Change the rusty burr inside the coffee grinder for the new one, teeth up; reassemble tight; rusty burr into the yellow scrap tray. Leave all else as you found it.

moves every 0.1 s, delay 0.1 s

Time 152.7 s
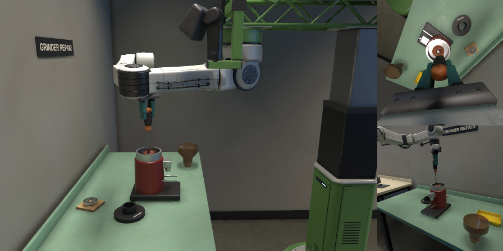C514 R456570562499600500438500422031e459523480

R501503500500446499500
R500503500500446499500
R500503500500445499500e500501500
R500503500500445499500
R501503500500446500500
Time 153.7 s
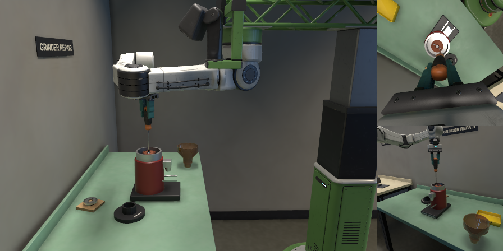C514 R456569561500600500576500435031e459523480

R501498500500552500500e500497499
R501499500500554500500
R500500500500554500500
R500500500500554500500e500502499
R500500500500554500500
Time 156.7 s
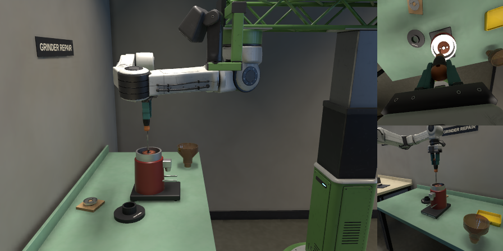C514 R456570561500600500494500600031e459525480

R500503500500445500500e500483498
R501503500499445500500
R501503500499445500500e500497499
R501503499500445500500
R501503499500445500500e500498500
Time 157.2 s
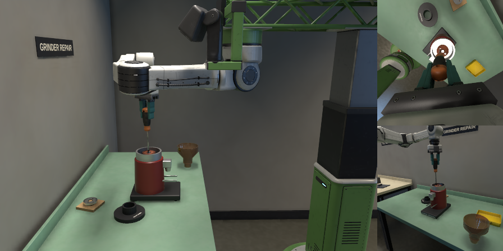C514 R456570561500600500413500549031e459520479

R500503500500445499500
R500503500499445499500
R501503500499446500500e499499501
R501503500500446500500
R500503500500445499500
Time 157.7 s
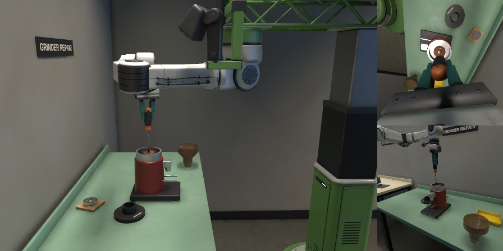C514 R456570562499600500412499453031e459520479

R500503500500445499500e499500500
R501503500500445499500
R501503500500445500500
R500503500500445499500e500501499
R500503500500445499500
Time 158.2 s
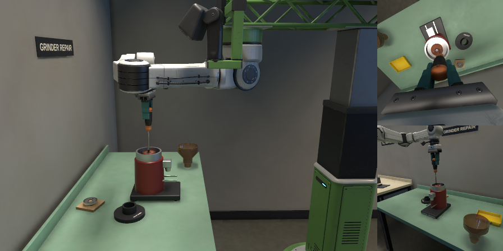C514 R456570562499600500493500400031e459519479

R500503500500445499500e500500499
R501503500500446500500
R501503500500449500500
R500503500500467500500
R500503500
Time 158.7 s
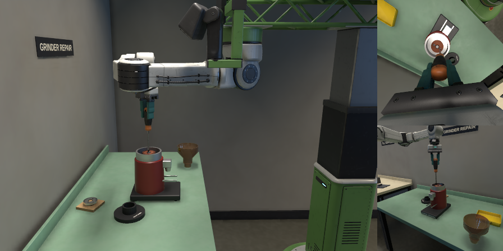C514 R456570562499600500577500436031e459518480

hold
hold
R500498500
R500493500500503499500
R501493500500522500500
R501496500500543500500
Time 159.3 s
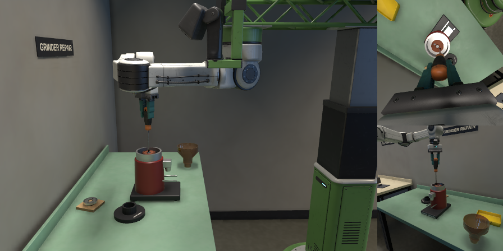C514 R456569562500600500579500438031e459518480

R501499500500552500500
R500499500500553500500
R500499500500554500500
R500500500500554500500e500493499
R501500500500554500500
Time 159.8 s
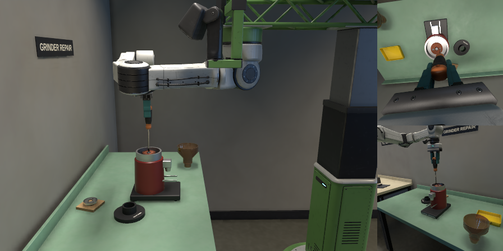C514 R456568562500600500500500400031e459521480

R501499499500554500500
R500500499500554500500e500502499
R500500499500554500500
R500499500500554500500
R500499500500554500500e499499501
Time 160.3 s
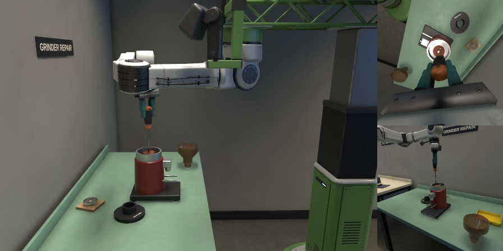C514 R456568561500600500416500446031e459520479

R500500500500555500500
R500500500500555500500
R500499500500554500500e500502499
R500499500500554500500
R500500500500554500500e500499500
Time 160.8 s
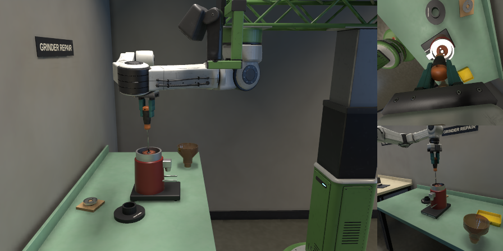C514 R456568561500600500409500542031e459521480

R500500500500554500500
R500500500500554500500
R500500500500554500500e500502499
R500499500500554500500
R500499500500554500500e500500500
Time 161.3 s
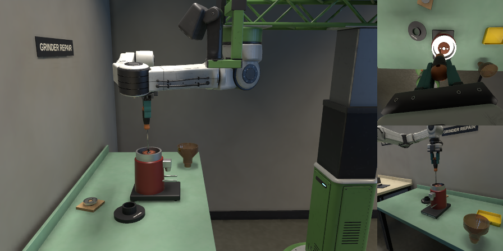C514 R456569561500600500487500599031e459521480

R500499501500554500500
R500501501500551500500e500500499
R500505500500532500500
R500508500500508500500
R501506500500480500500
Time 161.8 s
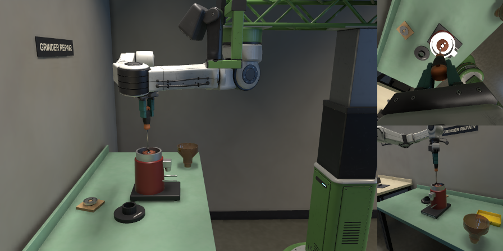C514 R456569561500600500565500576031e459522480

R500503500500458500500
R500503499500447500500e501501498
R500503499500445500500
R500503500500445500500e500501500
R500503500500445500500
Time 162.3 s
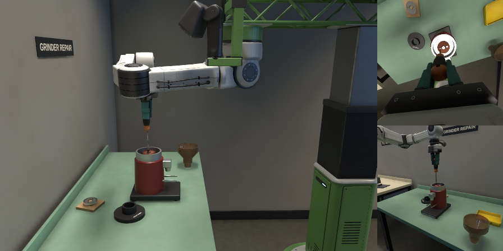C514 R456570561500600500505500600031e459523480

R500503500500444500500
R500503500500444500500e500500501
R501503500500445500500
R501503500500445500500
R500503500500445500500e500501501
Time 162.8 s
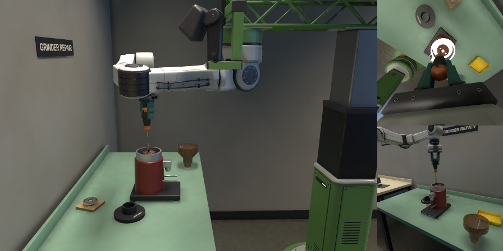C514 R456570561500600500418500557031e459523480

R500503500500445500500
R500503500500444500500
R500503500500444500500e500500501
R500503500500445499500
R500503500500445499500
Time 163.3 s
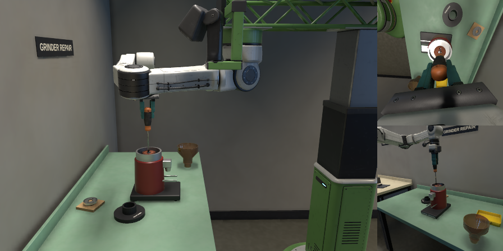C514 R456570561500600500404500471031e459523480

R501503500500445500500e500501501
R501503500500445500500
R500503500500445499500e500500501
R500503500500444499500
R501503500500444499500
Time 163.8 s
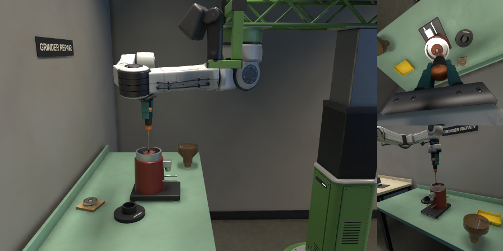C514 R456570562500600500482500402031e459523480

R501503500500445499500e500502501
R500503500500445499500
R500502500500449499500
R500498500500467499500
R501493500500491500500
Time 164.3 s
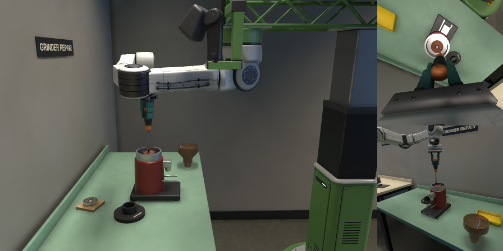C514 R456570562500600500566500425031e459523480

R501493500500519500500e500494500
R501496500500542500500e500495500
R500499500500552500500e500499500
R500500500500554500500
R500499500500554500500
